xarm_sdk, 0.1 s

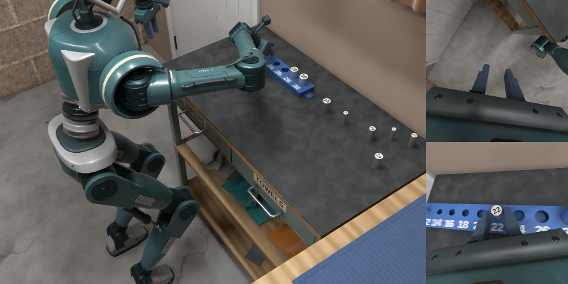R 632 -30 863, 69 18 -70, 25 -97 0, 27. L 350 335 865, 10 0 -100, -86 -51 -8, 30. Base. Camera -279 -1203 1884, 34 62 -71, 84 -54 -6
right.set_servo_cartesian([631.9, -30.0, 862.7, -179.6, -45.4, 14.2])
right.set_gripper_position(210)
left.set_servo_cartesian([349.8, 335.5, 865.4, -175.3, -2.9, -59.4])
left.set_gripper_position(232)
base.move(0.0, 0.0, 0.0)

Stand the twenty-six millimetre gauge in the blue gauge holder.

right.set_servo_cartesian([624.1, -31.2, 875.8, -179.5, -45.3, 14.1])
left.set_servo_cartesian([349.6, 335.3, 865.6, -175.3, -2.9, -59.4])
base.move(0.1, 0.0, 0.0)
